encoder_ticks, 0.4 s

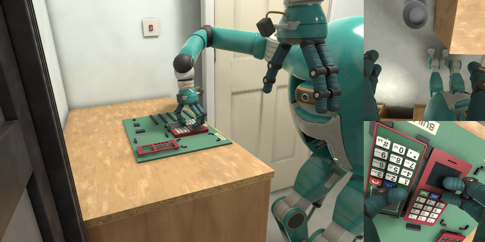R joints 112 83 -92 116 -80 71 117, 456 -249 25, -4 8 -100, -46 89 9, 46, tips 0 -31 128, 12 32 130, -12 31 131. L joints 137 84 -81 117 -61 98 -26, 413 217 243, 0 0 -100, 0 -100 0, 126, tips 0 75 145, 12 -74 147, -12 -74 147. Torso joints 383. Base. Camera 735 570 354, -27 -90 -33, -95 31 -5
3320,2992,1001,3364,1133,2851,3383,46,0,-31,128,12,32,130,-12,31,131,3608,3003,1129,3376,1356,3158,1756,126,0,75,145,12,-74,147,-12,-74,147,383,0,0,2048

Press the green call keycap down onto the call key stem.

3305,2987,996,3357,1126,2838,3376,49,0,-35,131,12,32,131,-12,31,131,3608,3001,1129,3373,1356,3159,1756,126,0,75,145,12,-74,147,-12,-74,147,383,0,0,2048
